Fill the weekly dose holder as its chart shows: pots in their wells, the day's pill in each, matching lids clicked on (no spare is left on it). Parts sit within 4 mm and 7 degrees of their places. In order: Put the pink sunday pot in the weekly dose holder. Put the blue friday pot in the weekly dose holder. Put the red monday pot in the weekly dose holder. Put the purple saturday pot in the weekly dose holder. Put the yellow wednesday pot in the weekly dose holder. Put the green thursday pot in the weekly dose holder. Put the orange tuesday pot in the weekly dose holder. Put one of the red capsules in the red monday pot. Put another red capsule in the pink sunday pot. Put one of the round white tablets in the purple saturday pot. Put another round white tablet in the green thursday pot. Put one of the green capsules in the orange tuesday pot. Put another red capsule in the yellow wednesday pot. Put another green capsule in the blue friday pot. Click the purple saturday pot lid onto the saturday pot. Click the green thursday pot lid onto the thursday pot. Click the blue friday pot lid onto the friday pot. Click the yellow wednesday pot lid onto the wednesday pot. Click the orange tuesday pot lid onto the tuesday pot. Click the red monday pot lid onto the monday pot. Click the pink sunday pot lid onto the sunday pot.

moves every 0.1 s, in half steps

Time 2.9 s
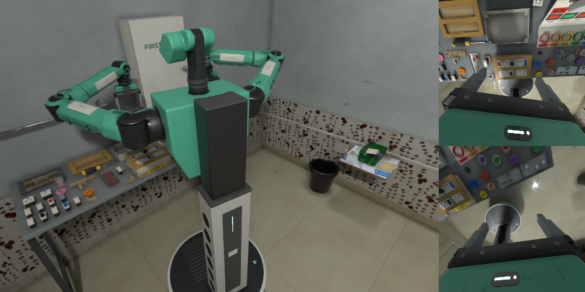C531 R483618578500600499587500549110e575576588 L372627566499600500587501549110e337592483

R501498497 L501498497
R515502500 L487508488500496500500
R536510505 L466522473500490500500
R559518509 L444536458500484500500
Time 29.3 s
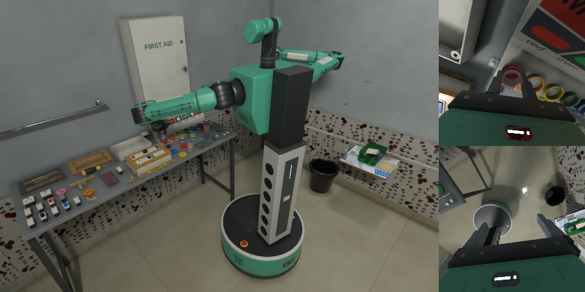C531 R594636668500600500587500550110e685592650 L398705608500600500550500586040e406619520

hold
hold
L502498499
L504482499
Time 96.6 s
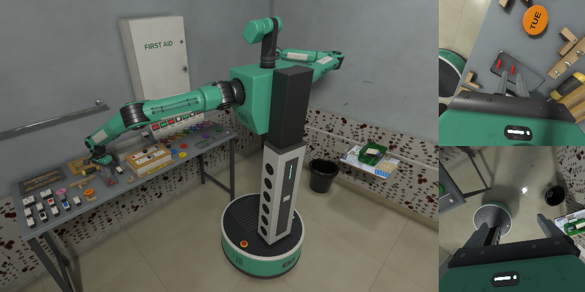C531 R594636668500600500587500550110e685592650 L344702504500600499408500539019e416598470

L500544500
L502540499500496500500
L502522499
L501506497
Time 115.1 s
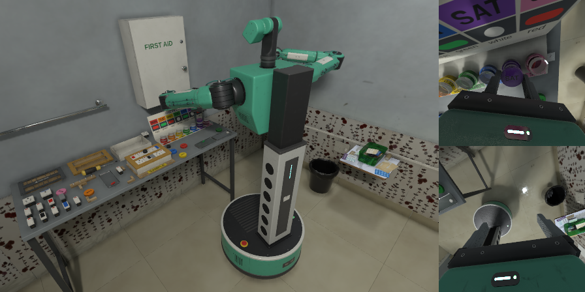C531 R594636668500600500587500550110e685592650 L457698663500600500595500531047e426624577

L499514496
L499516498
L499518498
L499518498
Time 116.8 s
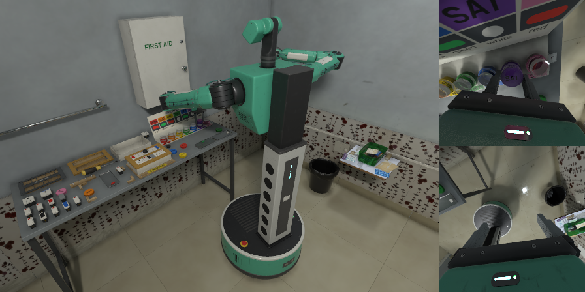C531 R594636668500600500587500550110e685592650 L457700663500600500595500531047e426625577

L500508496499500498509
L499502498500500500500
L499498498
L499492496
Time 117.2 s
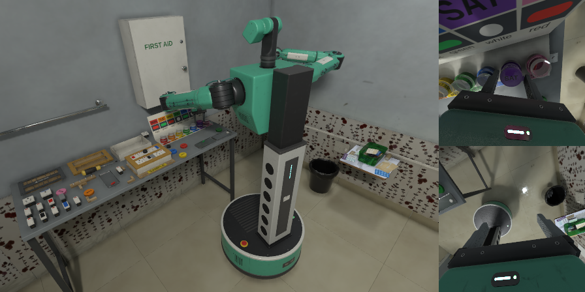C531 R594636668500600500587500550110e685592650 L458701662501600500595500531056e427626577

L502470495
L512450491
L543452479
L574468464500500500503
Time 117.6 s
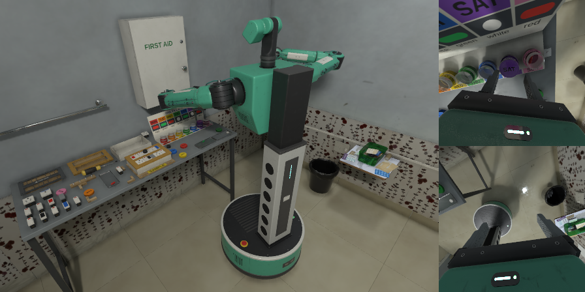C531 R594636668500600500587500550110e685592650 L462693661500600500595500531056e425623576

L590482456
L594492454
L594504454
L588512456
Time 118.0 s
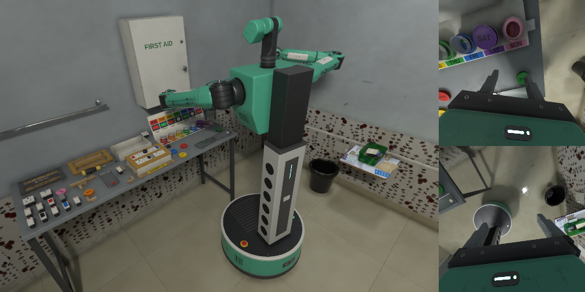C531 R594636668500600500587500550110e685592650 L482691652500600500595500531059e426624577

L573524462
L555534472
L532528483
L510512494
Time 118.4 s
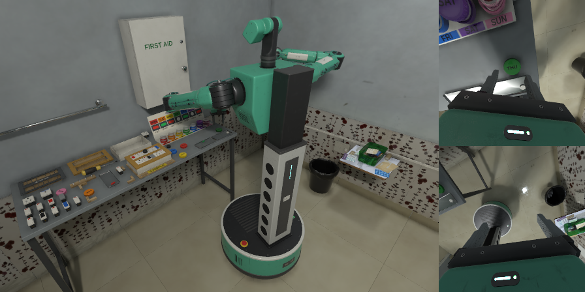C531 R594636668500600500587500550110e685592650 L494697646500600500595500531059e430628580

hold
hold
hold
L497528499
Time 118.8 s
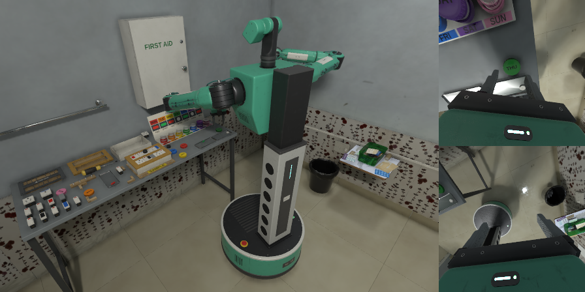C531 R594636668500600500587500550110e685592650 L494698646500600500595500531059e430629580

L497556499
L499562498
L500548500501500502500
L501528497
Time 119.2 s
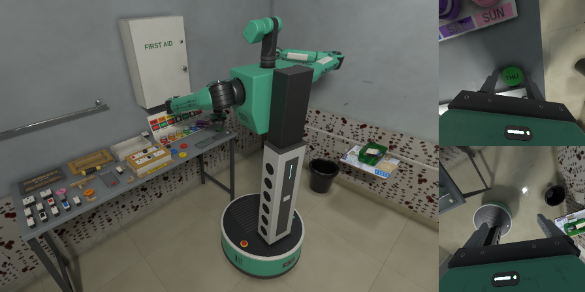C531 R594636668500600500587500550110e685592650 L494711646500600500595500531059e433634580

hold
hold
L497498499502500499479
hold
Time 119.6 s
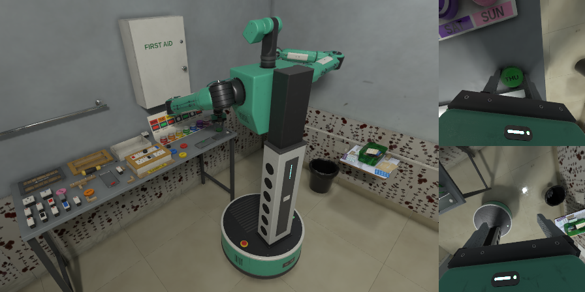C531 R594636668500600500587500550110e685592650 L494711646500600500595500531048e433635579

hold
L500498496
hold
hold
hold
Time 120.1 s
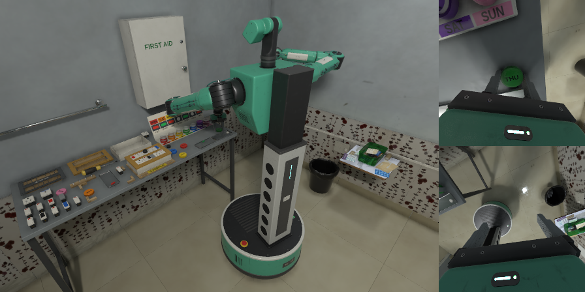C531 R594636668500600500587500550110e685592650 L494711646500600501595500531047e433635579

L495468498
L488436498
L471416497500498500500
L448414495498494501500
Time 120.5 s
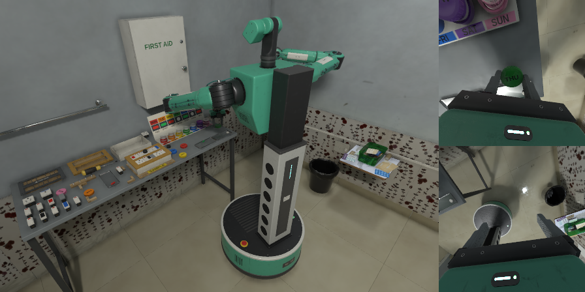C531 R594636668500600500587500550110e685592650 L491700646500600501595500531047e429629578

L422432492498488501500
L404458491500482500500
L394482488500480500500
L392494489500480500500
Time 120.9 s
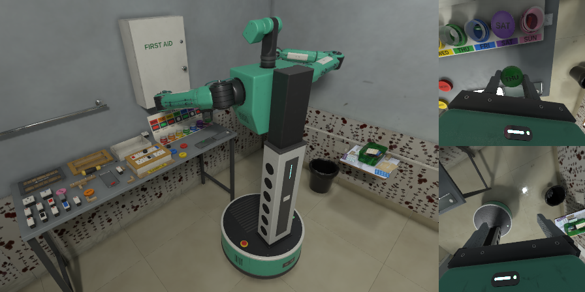C531 R594636668500600500587500550110e685592650 L472690644500600500591500542047e420622568

L390498490500482500500
L390500490500482500500
L390502490500484500500
L395504490500486500500
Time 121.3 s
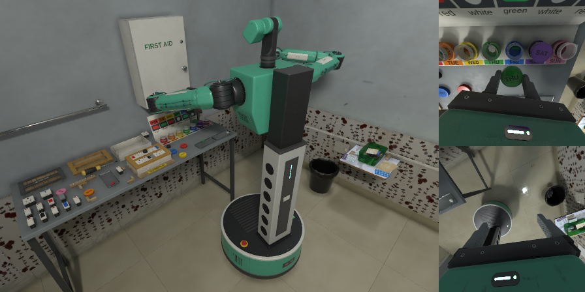C531 R594636668500600500587500550110e685592650 L448690642500600500584500554047e414620557

L413510492500486500500
L438516495501486502500
L468512495501492502500
L490504497
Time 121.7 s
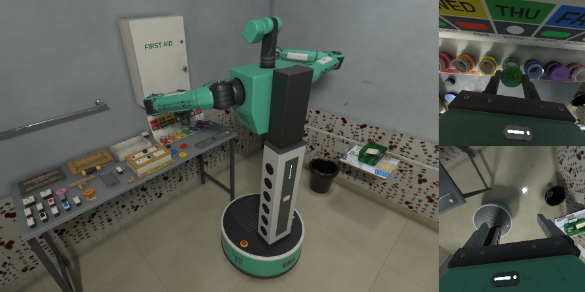C531 R594636668500600500587500550110e685592650 L434693641500600500579500561047e412620552

hold
hold
L501510497
L500520496
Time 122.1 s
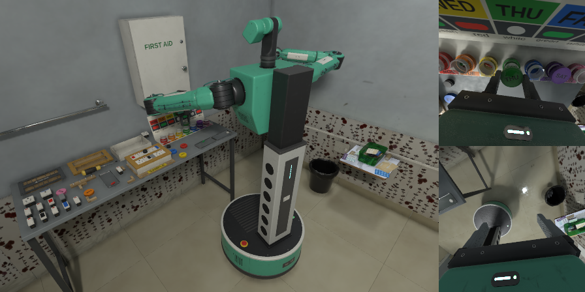C531 R594636668500600500587500550110e685592650 L434695641500600500579500561047e412620552

L500516496
L501508497
hold
hold
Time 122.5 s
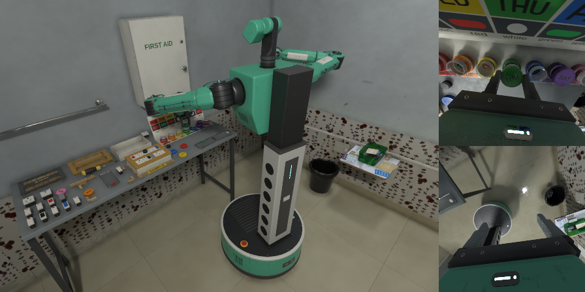C531 R594636668500600500587500550110e685592650 L434697641500600500579500561047e412622552

hold
L499506498
L499512498
L500516500
L500516500
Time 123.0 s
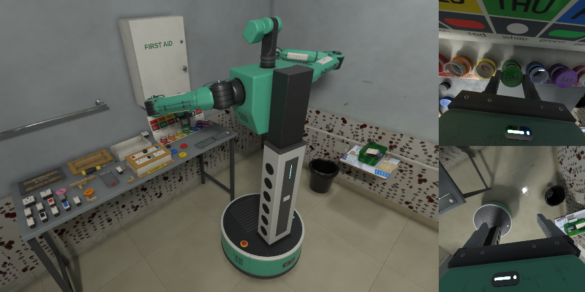C531 R594636668500600500587500550110e685592650 L434699641500600500579500561048e413623553

L501518497
L501524497
L501530497
L501530497
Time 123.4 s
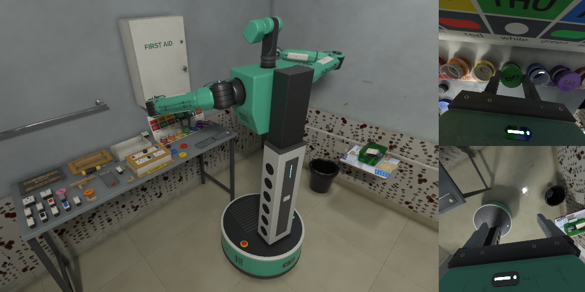C531 R594636668500600500587500550110e685592650 L434701641499600500579501561048e413624553

L500524496
L500522496499498498500
L500506496
L500490496
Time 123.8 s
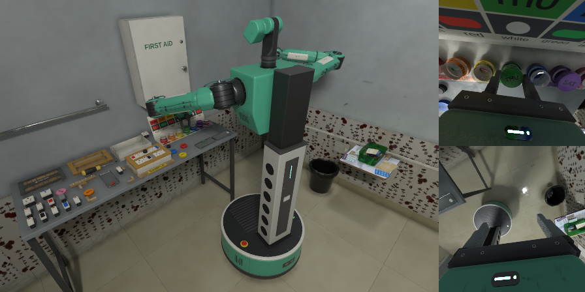C531 R594636668500600500587500550110e685592650 L434701641500600501579500561048e413624553

L501488497
L501488497
hold
hold
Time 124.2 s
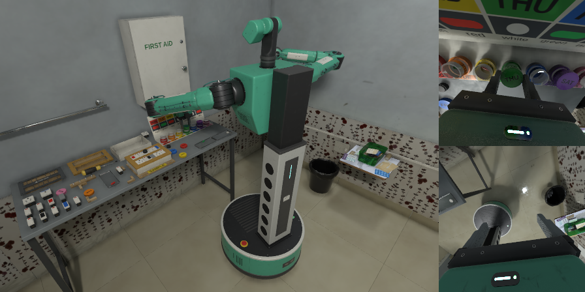C531 R594636668500600500587500550110e685592650 L434700641500600500579500561048e413623553

L501498497
hold
L501500497
L500506496
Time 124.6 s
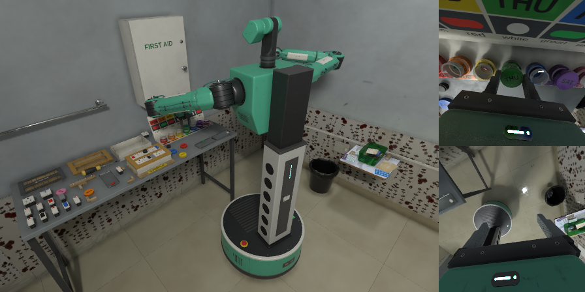C531 R594636668500600500587500550110e685592650 L434700641500600500579500561048e413623553

L502510495498502501510
L502508495498502501509
hold
L499498498
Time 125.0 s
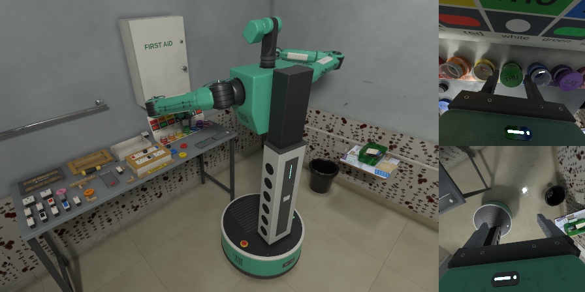C531 R594636668500600500587500550110e685592650 L434702640499600499580501561057e413624553

L499492498
L497468493
L494446481500496500500
L490448448502486499500
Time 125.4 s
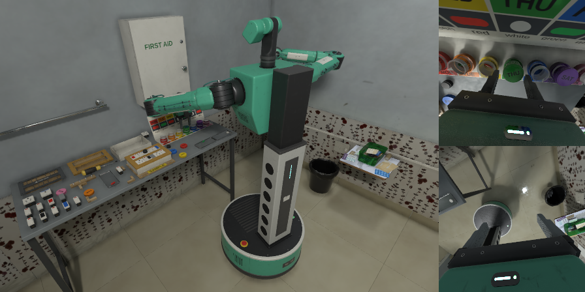C531 R594636668500600500587500550110e685592650 L434696639500600499579501562057e411621551

L483466414500478500500e471474421
L478484395499476498500
L476494391499478498500
L476498391500478500500
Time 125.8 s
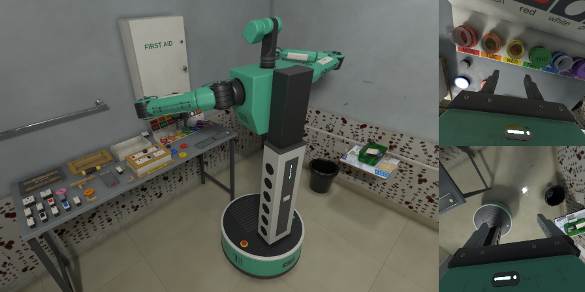C531 R594636668500600500587500550110e685592650 L429691619500600500568500574057e406617531

L478498390500476500500
L478498390500476500500
L478500390497476499500
L476504391499476498500
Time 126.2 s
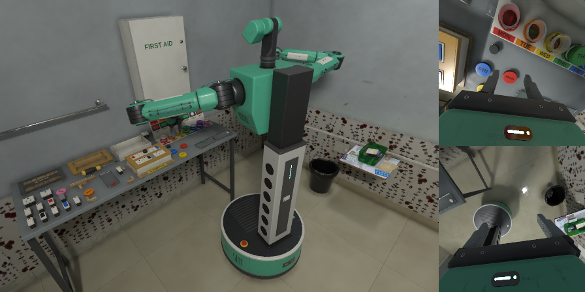C531 R594636668500600500587500550110e685592650 L424691595500600500553500585057e405612507

L478510395500478500500
L482524412500480500500
L489536433500482500500
L492528464
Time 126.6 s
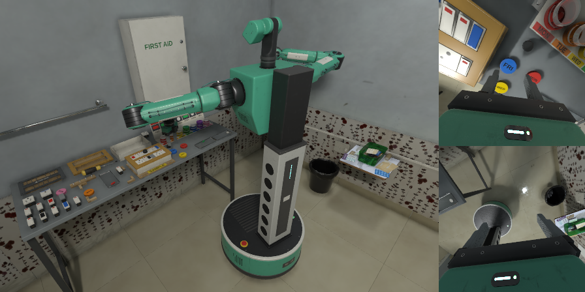C531 R594636668500600500587500550110e685592650 L420696576500600501540499592057e408608490

L497512488
L501504497498500501500
hold
L502498499
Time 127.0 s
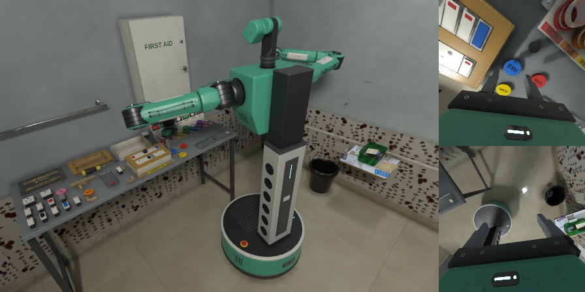C531 R594636668500600500587500550110e685592650 L420698575500600500539500592057e409608489

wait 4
L502500499
hold
hold
L500498500
hold
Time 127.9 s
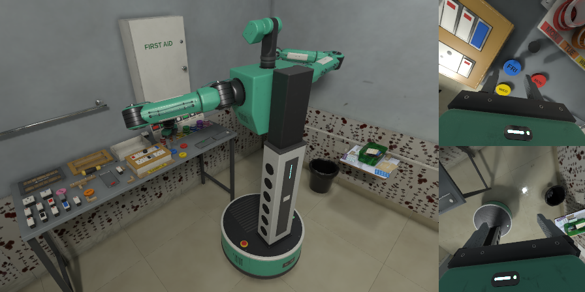C531 R594636668500600500587500550110e685592650 L420698575500600500539500592057e409609489

L500514500
L502540499
L502556499
L501554502502500499500
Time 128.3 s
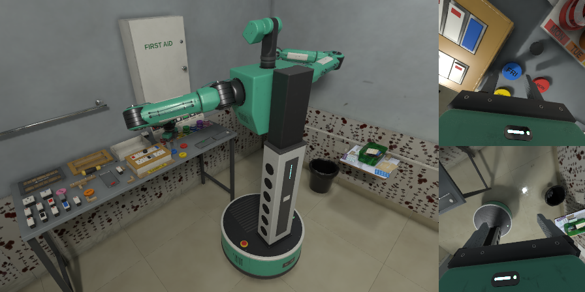C531 R594636668500600500587500550110e685592650 L420706575500600499539500592057e408611492

L500538500e497508514
hold
hold
L502498499
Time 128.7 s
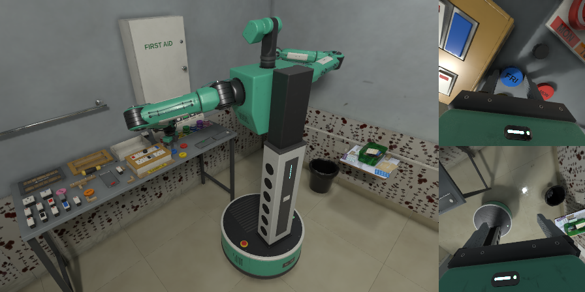C531 R594636668500600500587500550110e685592650 L420711575500600500539500592057e408612494

L500498500500500500482
hold
hold
hold
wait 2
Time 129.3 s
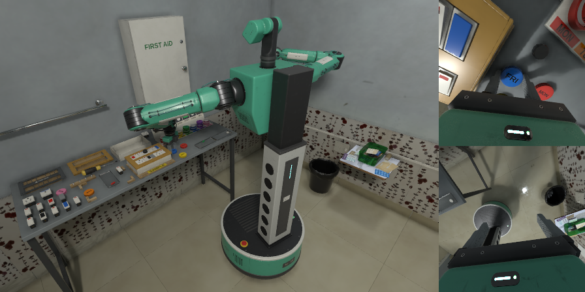C531 R594636668500600500587500550110e685592650 L420711575500600500539500592048e408612494

L503470501
L505438507
L510418524500498500500
L515418543500496500500
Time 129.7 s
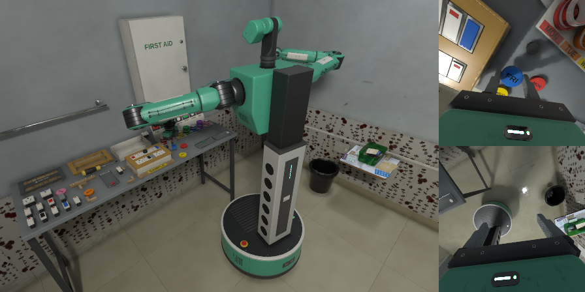C531 R594636668500600500587500550110e685592650 L421700578500600501538499592048e408610492

L525434568500492500500
L530458585498486501500
L533478594498484501500
L535492598500486500500e492520604
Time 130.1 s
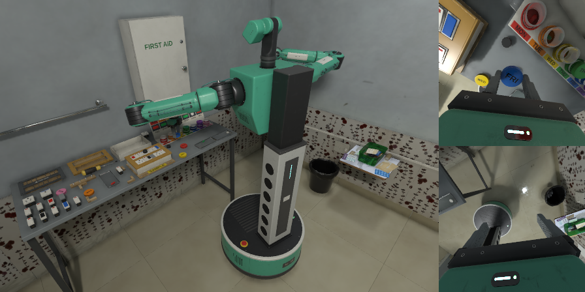C531 R594636668500600500587500550110e685592650 L427690595500600499530501595048e405613508

L535498598502488499500
L535498598502488499500
L535498598501486502500
L535498598501486502500
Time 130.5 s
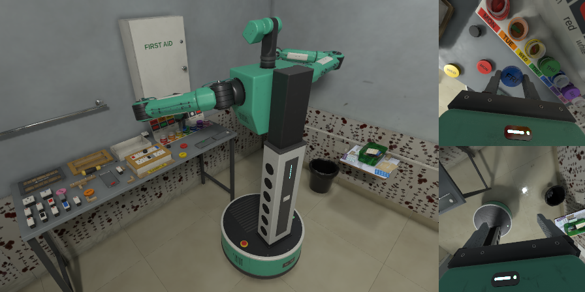C531 R594636668500600500587500550110e685592650 L434690617500600500520500598048e406617530

L535498598500488500500
L534498596500490500500
L535500598503490501500
L533504594503490501500
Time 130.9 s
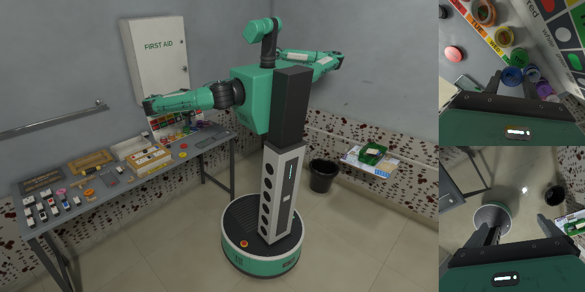C531 R594636668500600500587500550110e685592650 L441690639500600499511501599048e412621552

L526512576500490500500
L520516555500490500500
L508512527503492501500
L502504506
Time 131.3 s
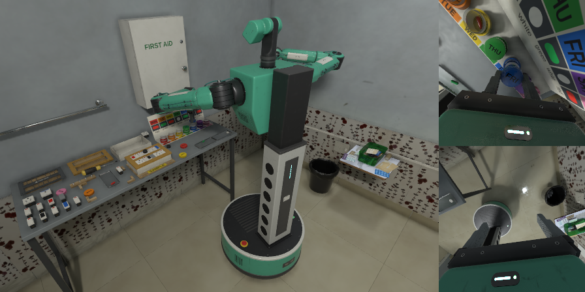C531 R594636668500600500587500550110e685592650 L446693652500600499504501600048e418623564

hold
hold
L499498498
hold
